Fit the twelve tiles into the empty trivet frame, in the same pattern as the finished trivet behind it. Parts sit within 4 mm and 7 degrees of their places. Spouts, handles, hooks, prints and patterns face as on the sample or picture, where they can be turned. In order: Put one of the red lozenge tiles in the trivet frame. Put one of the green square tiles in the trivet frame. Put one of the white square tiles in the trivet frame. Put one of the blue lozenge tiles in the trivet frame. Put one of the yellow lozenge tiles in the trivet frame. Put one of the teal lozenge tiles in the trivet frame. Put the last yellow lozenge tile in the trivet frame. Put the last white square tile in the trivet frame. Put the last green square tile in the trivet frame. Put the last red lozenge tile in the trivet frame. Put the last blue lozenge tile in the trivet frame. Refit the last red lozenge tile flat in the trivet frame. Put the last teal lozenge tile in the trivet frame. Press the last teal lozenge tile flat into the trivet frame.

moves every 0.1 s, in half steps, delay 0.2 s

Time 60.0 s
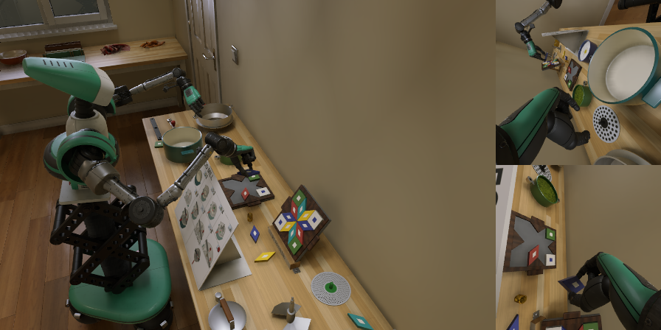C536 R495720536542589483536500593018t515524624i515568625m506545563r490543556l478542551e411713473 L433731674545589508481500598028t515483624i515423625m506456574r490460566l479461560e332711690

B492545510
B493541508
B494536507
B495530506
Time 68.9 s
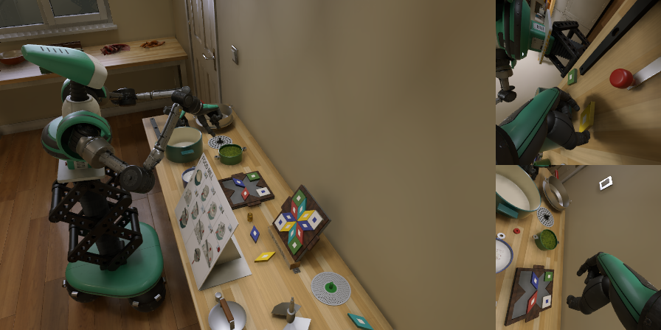C536 R464695569543589488527500596028t515517625i515577626m506544574r490540566l479539559e398707506 L407769687530589466574501567028t515483624i515424625m506456574r490460566l479461560e332724710

Lt500501500i500499500r500500501
hold
Lt500498500i500502500
Lt500495500i500509500
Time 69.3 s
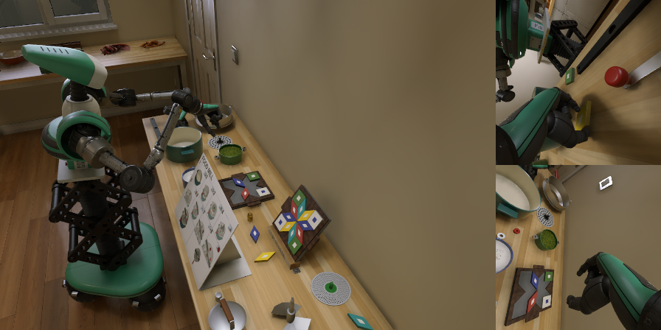C536 R464695569543589488527500596028t515517625i515577626m506544574r490540566l479539559e398707506 L407771687530589466574501567023t515480624i515426625m506457574r490460566l479461560e332725710

Li500510500
Lt500495500i500504500
Lt500496499r500500499
Lt501490498i501507498m500500498r500500497l500500498
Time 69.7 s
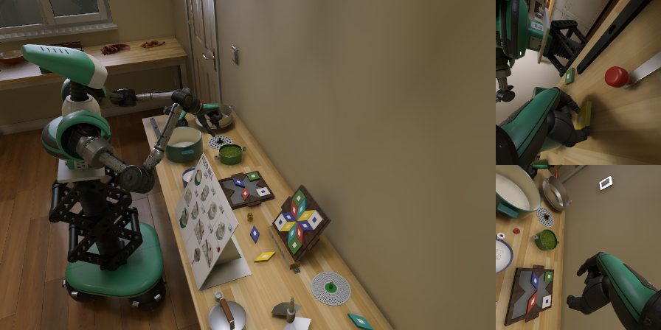C536 R464695569543589488527500596028t515517625i515577626m506544574r490540566l479539559e398707506 L407771687530589466574501567019t515478625i515431626m506457574r490460566l479461560e332725710

Lt501486496i502513496m500500497l501500497
Li502514496m500500497r500500497
L500498500t501485496i502515496m500500497r500500497l501499497
L500490500t501485497m500500497r500500497
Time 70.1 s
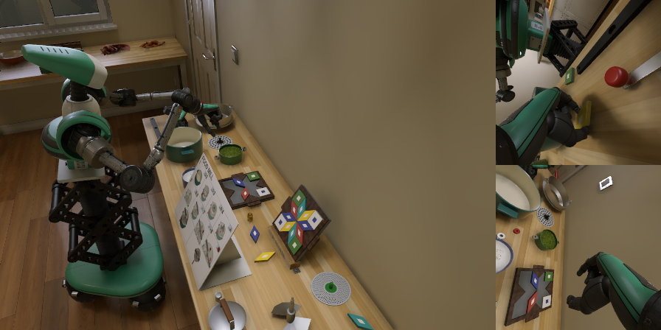C536 R464695569543589488527500596028t515517625i515577626m506544574r490540566l479539559e398707506 L407771687530589466574501567017t515476624i515431625m506456572r490460564l479461558e332725710

L500482500m500500497r500500497l500500498
L500474500m500500497r500500497l500500498
L500468500
L500458500m500500497r500499497l500499498
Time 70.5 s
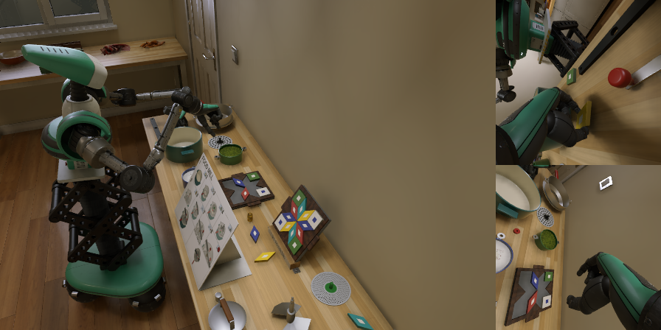C536 R464695569543589488527500596028t515517625i515577626m506544574r490540566l479539559e398707506 L407768687530589466574501567016t515475624i516431625m506456568r490460560l479460555e332724710

L500450500e501474513
L507436503500496500500e505464518
L519426506501492498500m500499498r499499499l500499499e512464512
L544430513502484496500e531470499
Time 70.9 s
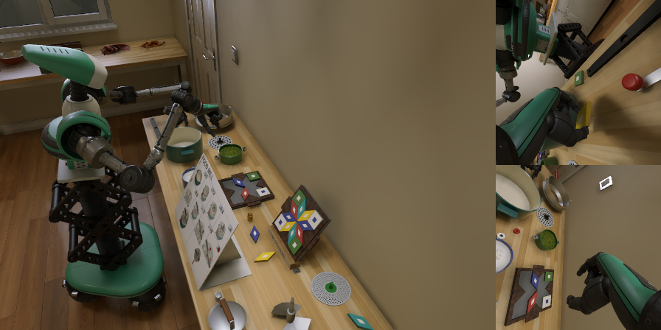C536 R464695569543589488527500596028t515517625i515577626m506544574r490540566l479539559e398707506 L407759687530589466574500567016t515475624i516431625m506456565r490459557l479459552e332722712

L572440519503476497500
L590458519503470497500r500498499l500500499
L599472509504470495500
L601484490506470496500
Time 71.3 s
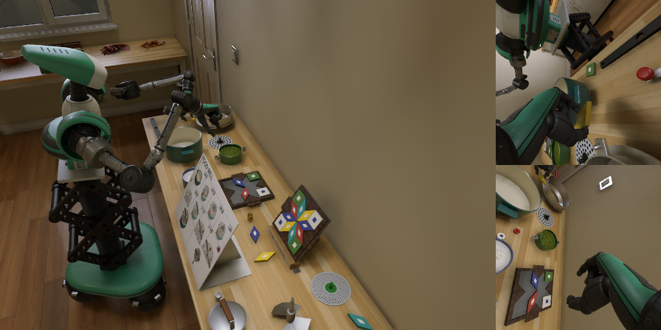C536 R463695569543589488527500596028t515517625i515577626m506544574r490540566l479539559e398707506 L418746691535589472565498576017t515475624i516431625m506455563r490458557l478458552e338715712

L599490470506468496500
L590496446506468496500
L579500432506470496500
L562500429506474496500
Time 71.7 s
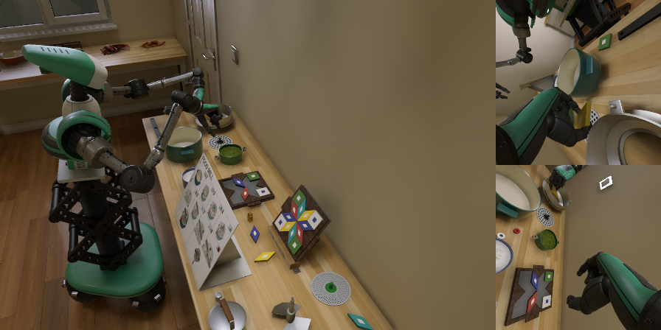C536 R464695569543589488527500596028t515517625i515577626m506544574r490540566l479539559e398707506 L439743688542589484547494588017t515475624i516431625m506455563r490457556l478458551e352709704

L549500434506478496500
L535502448503482497500
L524502460501486498500
L513500480501492498500
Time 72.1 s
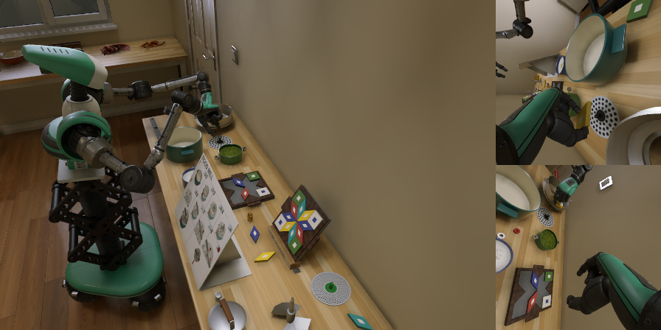C536 R464695569543589488527500596028t515517625i515577626m506544574r490540566l479539559e398707506 L451743675545589495531490595017t515475624i516431625m506455563r490457556l478458551e359709697

hold
hold
L497500501
hold
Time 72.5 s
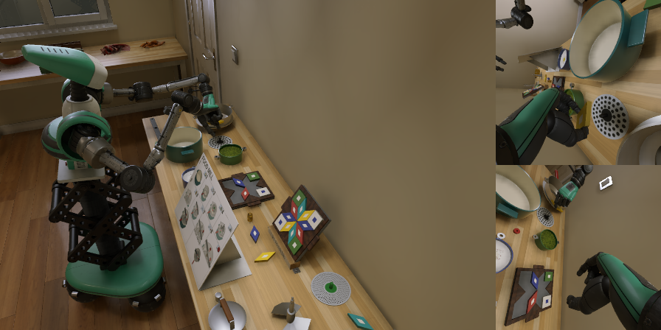C536 R464695569543589488527500596028t515517625i515577626m506544574r490540566l479539559e398707506 L454743671546589498526489596017t515475624i516431625m506455563r490457556l478458551e360710695

B501495499
B503485496
B505473493
B507463490
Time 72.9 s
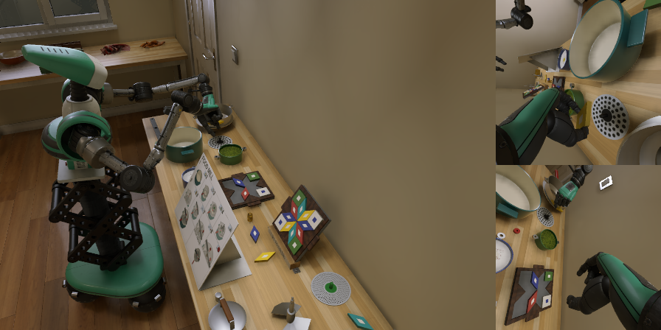C536 R464695568543589488527500596028t515517625i515577626m506544574r490540566l479539559e398707505 L454743671546589497526489596017t515475624i516431625m506455563r490457556l478458551e360710695

R506504487 B508454487
B510446485
B511439484
B512434483
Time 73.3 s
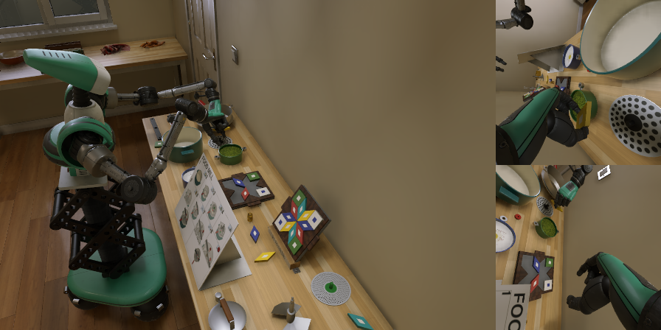C536 R471695549543589486530500595028t515517625i515577626m506544574r490540566l479539559e403707491 L464743651546589496530489595017t515475624i516431625m506455563r490457556l478458551e370710681

B512431481
B512430480
B512430480
B512432482
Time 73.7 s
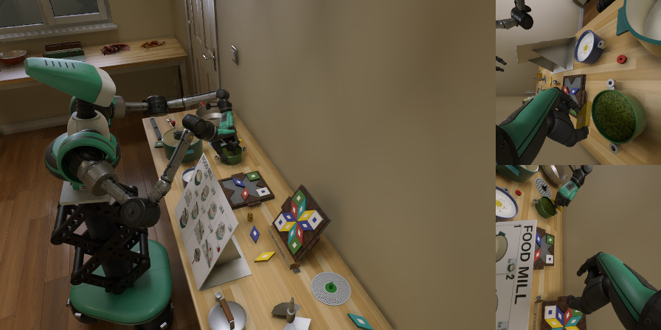C536 R482695516542589484535500594028t515517625i515577626m506544574r490540566l479539559e410707463 L481743619546589494534489593017t515475624i516431625m506455563r490457556l478458551e387710654

B511436483
B510442484
B509450486
B508459489
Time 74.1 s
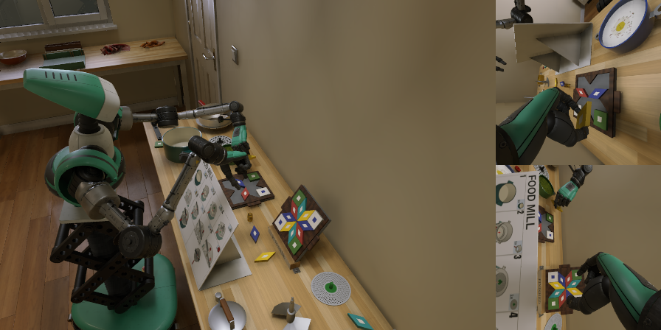C536 R491695483541590482540500592028t515517625i515577626m506544574r490540566l479539559e417707433 L495743586545589491539489591017t515475624i516431625m506455563r490457556l478458551e403710625

B506468491
B504478494
hold
hold
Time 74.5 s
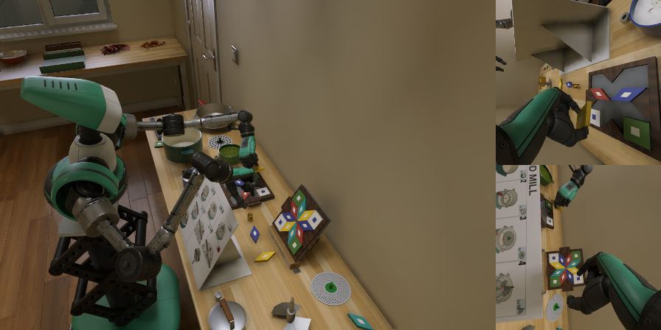C536 R496695463540590481543500591028t515517625i515577626m506544574r490540566l479539559e420707413 L503743566545589490542489590017t515475624i516431625m506455563r490457556l478458551e413710606

hold
hold
hold
hold
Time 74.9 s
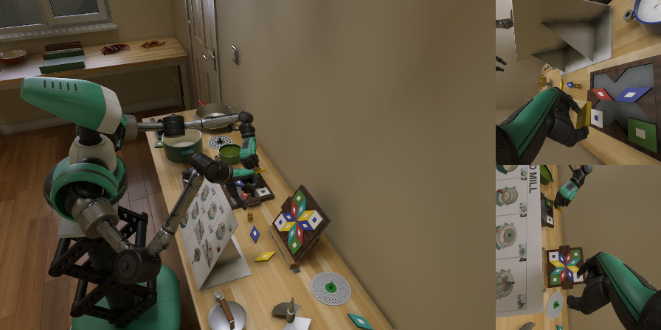C536 R495695462541589481543500590028t515517625i515577626m506544574r490540566l479539559e420707411 L503743565545589490542489590017t515475624i516431625m506455563r490457556l478458551e415710604

hold
hold
hold
L499510502
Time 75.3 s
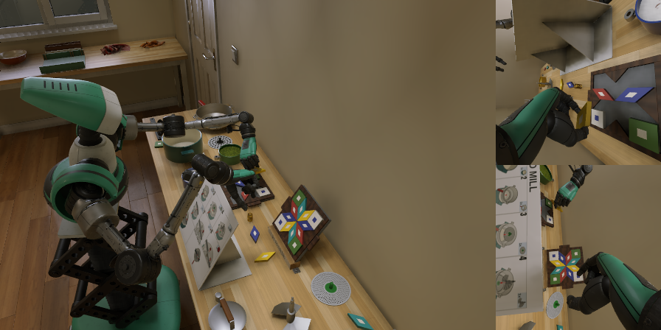C536 R496695461540589481543500590028t515517625i515577626m506544574r490540566l479539559e420707411 L503743564545589490542489590017t515475624i516431625m506455563r490457556l478458551e415710604

L500522500
L500538500
L502548501
L501560503
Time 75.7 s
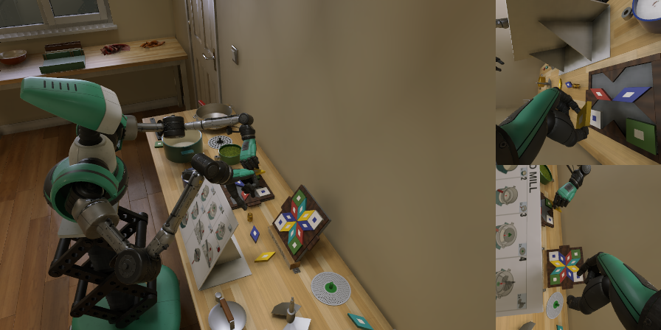C536 R496695462540589481543500590028t515517625i515577626m506544574r490540566l479539559e420707411 L503746565545589490542489590017t515475624i516431625m506455563r490457556l478458551e414711604

L501562503
L500552500
L500538500
L498520499
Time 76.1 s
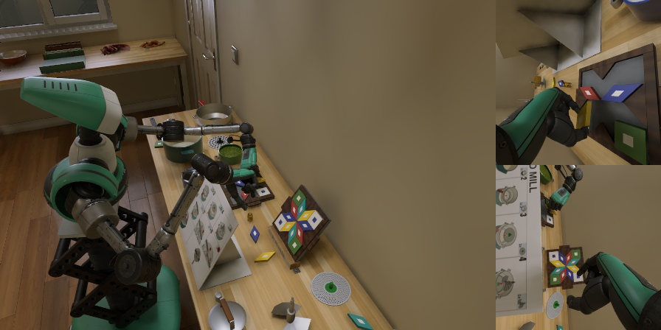C536 R496695462540589481543500590028t515517625i515577626m506544574r490540566l479539559e420707411 L503758565545589490542489590017t515475624i516431625m506455563r490457556l478458551e414715602

hold
L500498500
L500498500500502500500
hold
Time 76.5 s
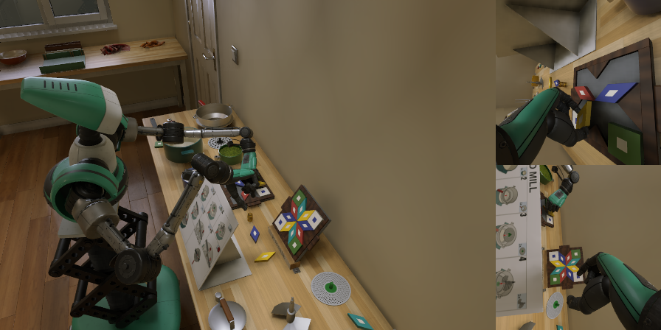C536 R496695462540589481543500590028t515517625i515577626m506544574r490540566l479539559e420707411 L503762565545589490542489590017t515475624i516431625m506455563r490457556l478458551e413717601

hold
L500504500
L499510497
L499516497
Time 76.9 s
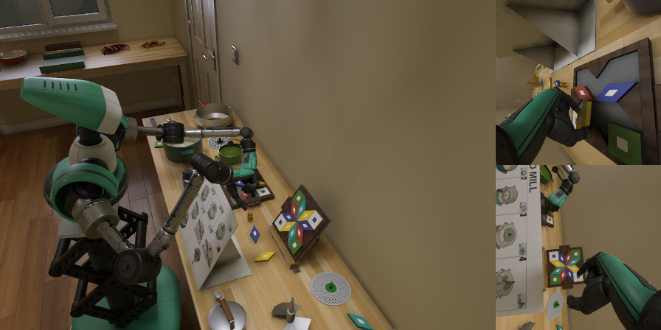C536 R496695462540589481543500590028t515517625i515577626m506544574r490540566l479539559e420707411 L503762565545589489543489590017t515475624i516431625m506455563r490457556l478458551e413717601

L499518497
L500516500
L500512500
L502506501
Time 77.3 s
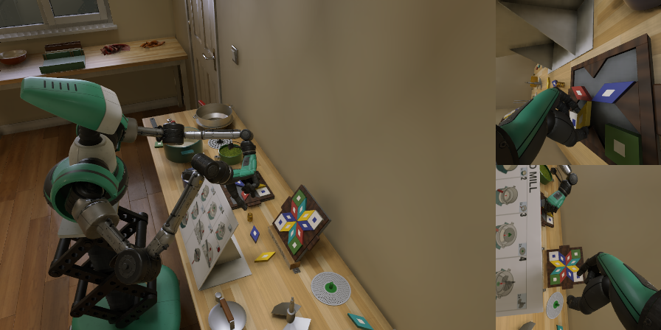C536 R496695462540589481543500590028t515517625i515577626m506544574r490540566l479539559e420707411 L503766564545589489543489590017t515475624i516431625m506455563r490457556l478458551e413718600

L502504501t501489498i501510498
Lt500496499i500504499
Lt500501500i500499500
Lt500501500i500499500
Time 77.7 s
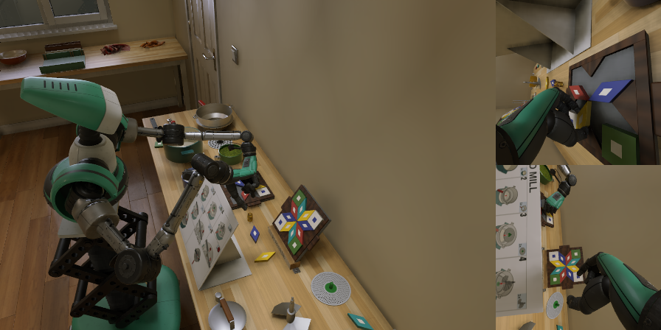C536 R496695462540589481543500590028t515517625i515577626m506544574r490540566l479539559e420707411 L503767565545589489543489590017t515476624i515431625m506455563r490457556l478458551e414718600

Lt500502500i500499500
Lt500502500i500498500
Lt500504500i500497500
Lm500501503r500502502l500501502
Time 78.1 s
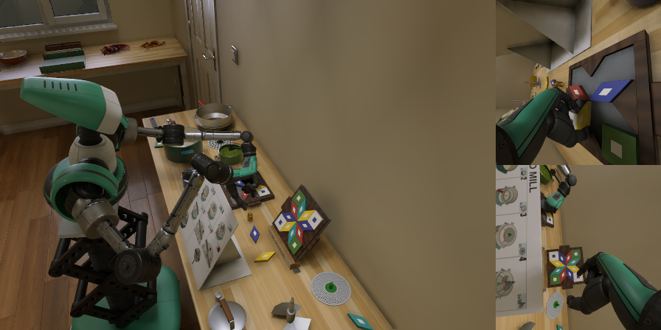C536 R496695462540589481543500590028t515517625i515577626m506544574r490540566l479539559e420707411 L503767565545589489543489590020t515478624i515429625m506455563r490457556l478458551e414718600

Lt500502500m500500506r500503504l500501503
Lm500500506r500502507l501503504
L500498500m500500506l501501505
L500490500m500501505r500500503
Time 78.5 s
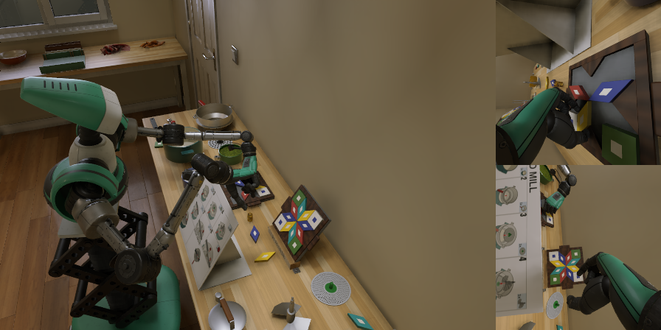C536 R496695462540589481543500590028t515517625i515577626m506544574r490540566l479539559e420707411 L503767565545589489543489590025t515481624i515426625m506456567r490459559l478460553e414718600

L500480500r500500502l500500503
L499470502m500500502r500500502
L499464502498498499500t500502500i500497500r500500502l500500502
L498456499t500504500i500495500r500500502
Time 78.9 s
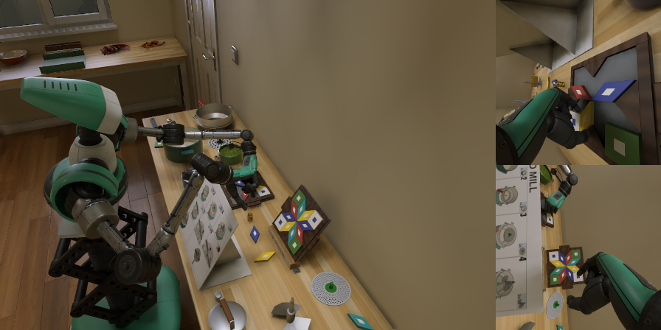C536 R496695462540589481543500590028t515517625i515577626m506544574r490540566l479539559e420707411 L504765564545589489543489590024t515481624i515426625m506457573r490460564l478461558e414718600

L498446499497498501500t500504500m500500501l501500501
L499430497497496501500
L500416496497496501500e505468513
L500402491496496500500e508462512
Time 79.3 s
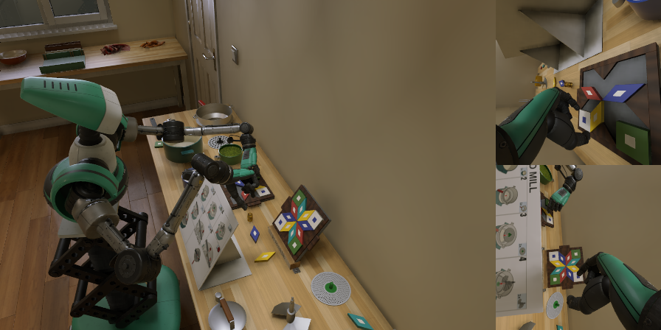C536 R496695462540589481543500590028t515517625i515577626m506544574r490540566l479539559e420707411 L503755565545589489541490590030t515484624i515422625m506457574r490460566l479461560e414716602

L499394488495494502500
L497390481495494502500
L497390477495494502500
L499392473496494500500
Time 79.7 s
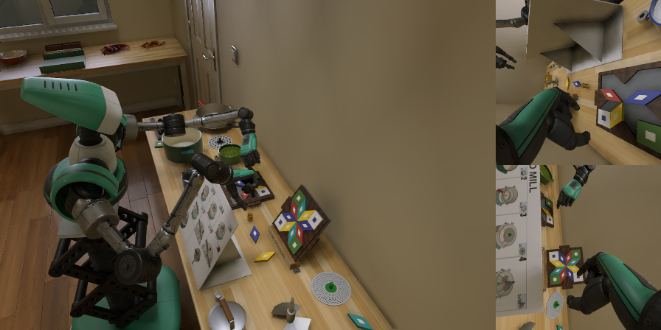C536 R496695462540589481543500590028t515517625i515577626m506544574r490540566l479539559e420707411 L503735563545589488538493592031t515485624i515421625m506457574r490460566l479461560e415709604

L498392471496494500500
L497396463495494502500
L496402459495494502500
L499414458496496500500
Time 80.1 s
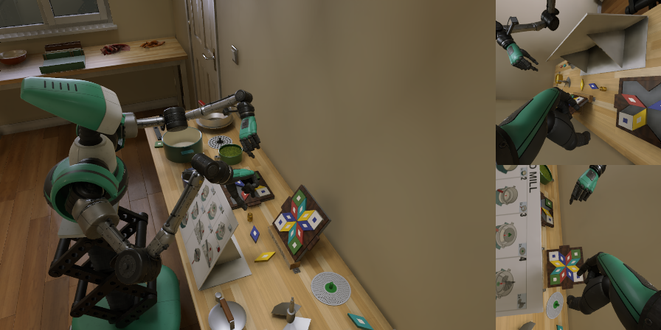C536 R496695462540589481543500590028t515517625i515577626m506544574r490540566l479539559e420707411 L503713557545588487534496594031t515485624i515421625m506457574r490460566l479461560e418700602

L498428460496496500500e511454476
L499448464
L498466471498498499500
L500486485
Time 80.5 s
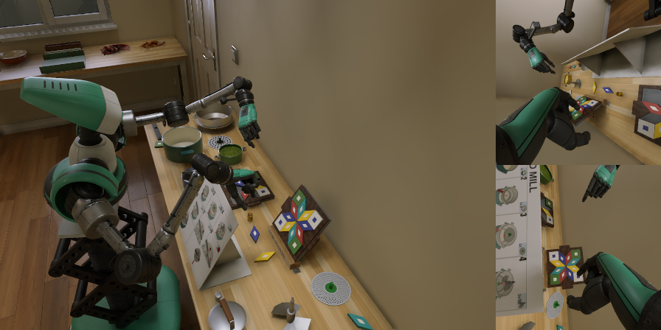C536 R496695462540589481543500590028t515517625i515577626m506544574r490540566l479539559e420707411 L503696548545588486531500595031t515485624i515421625m506457574r490460566l479461560e421690596

L501494494
hold
hold
hold
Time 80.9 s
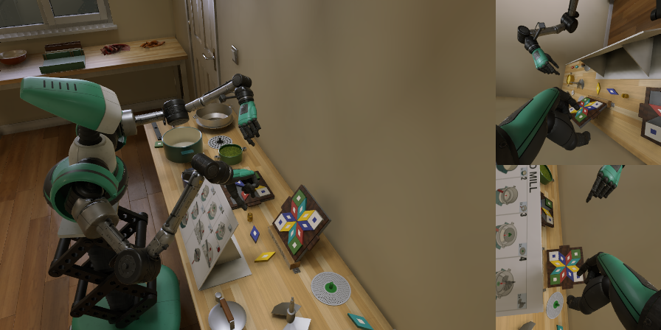C536 R496695462540589481543500590028t515517625i515577626m506544574r490540566l479539559e420707411 L503693545545588486530500595031t515485624i515421625m506457574r490460566l479461560e422687594

B501495495
B502487488
B503476478
B503467470
B504458462
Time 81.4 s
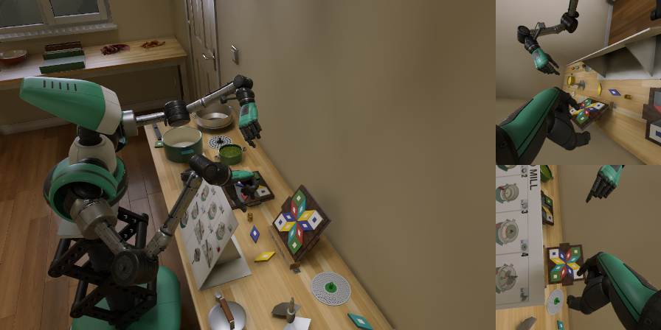C536 R495695457540589480545500589028t515517625i515577626m506544574r490540566l479539559e419707408 L504693541545588484532501595031t515485624i515421625m506457574r490460566l479461560e423687591

B505450455
B505444448
B505439443
B505435440
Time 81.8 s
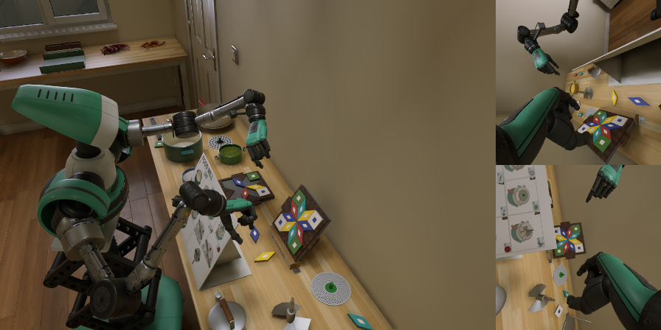C536 R492695422538589475555500584028t515517625i515577626m506544574r490540566l479539559e412707385 L511693504543588479543500590031t515485624i515421625m506457574r490460566l479461560e435687567

B506432438
B505431437
B505431437
B505433439
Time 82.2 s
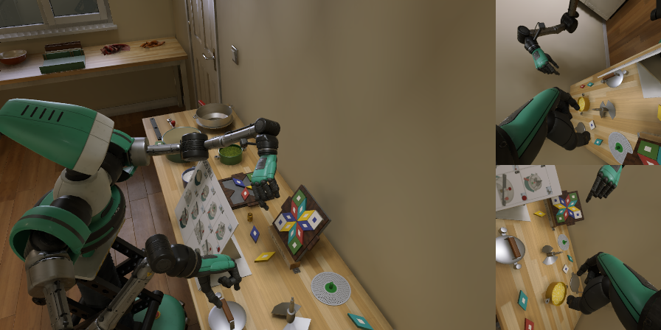C536 R480695372533589470568500573028t515517625i515577626m506544574r490540566l479539559e395707351 L513693450538588473558500582031t515485624i515421625m506457574r490460566l479461560e448687526

L497496503 B506437442
B505442446
B505448452
B504456459
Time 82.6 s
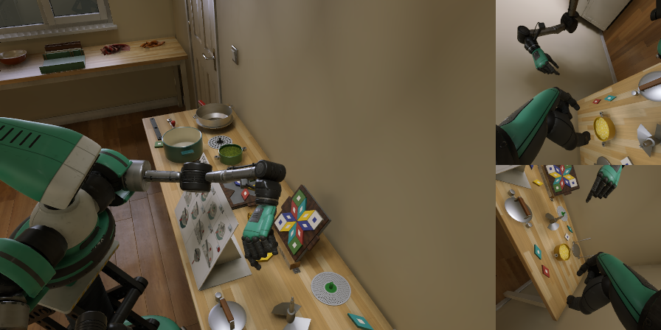C536 R460695325527590465580500560028t515517625i515577626m506544574r490540566l479539559e372707319 L505693396533588467571500571031t515485624i515421625m506457574r490460566l479461560e455687482

B504465467
B503474475
B502483484
B501492493
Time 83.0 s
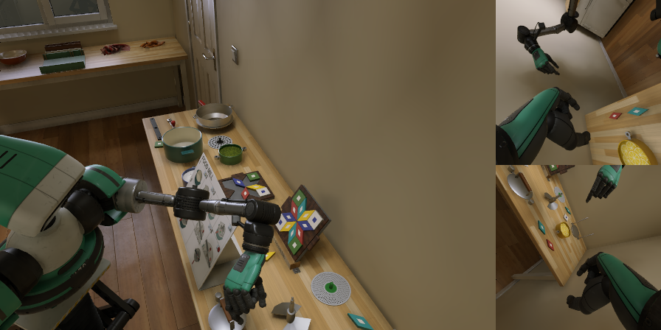C536 R442695297523590462586499551028t515517625i515577626m506544574r490540566l479539559e352707299 L495693362529588463578500562031t515485624i515421625m506457574r490460566l479461560e455687451

hold
hold
hold
hold
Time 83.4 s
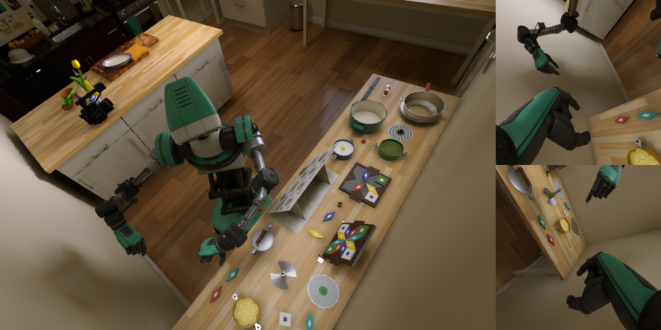C555 R341735315479589461588500452028t515517625i515577626m506544574r490540566l479539559e294746393 L424733303483588456594500465031t515485624i515421625m506457574r490460566l479461560e477727382

hold
hold
hold
hold
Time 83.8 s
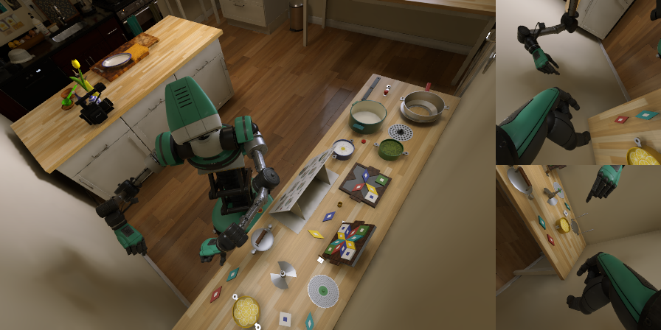C555 R341735315479589461588500452028t515517625i515577626m506544574r490540566l479539559e294746393 L424733303483588456593500465031t515485624i515421625m506457574r490460566l479461560e477727382

L501512502
L498528501
L498550501
L498566501
